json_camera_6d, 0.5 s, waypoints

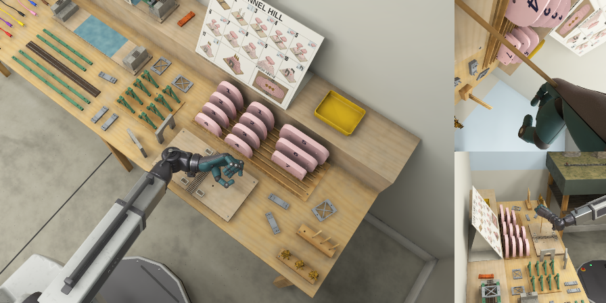R 37 93 1265, 67 67 -31, 73 -67 15, 6, tips 18 30 104, 18 66 105, 6 36 87, -8 31 78, -18 32 70. Base. Camera 1386, 0 -36 -93
{"arm": {"position": [0.037, 0.093, 1.265], "rotation": [0.108, 0.325, 0.939, 0.732, -0.666, 0.146], "gripper": 0.006, "thumb": [0.018, 0.030, 0.104], "index": [0.018, 0.066, 0.105], "middle": [0.006, 0.036, 0.087], "ring": [-0.008, 0.031, 0.078], "little": [-0.018, 0.032, 0.070]}, "base": [0.000, 0.000, 0.000]}

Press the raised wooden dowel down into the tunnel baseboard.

{"arm": {"position": [0.037, 0.101, 1.283], "rotation": [0.113, 0.330, 0.937, 0.737, -0.660, 0.143], "gripper": 0.006, "thumb": [0.018, 0.029, 0.104], "index": [0.018, 0.066, 0.105], "middle": [0.006, 0.036, 0.087], "ring": [-0.008, 0.031, 0.077], "little": [-0.018, 0.033, 0.071]}, "base": [0.000, 0.000, 0.000]}
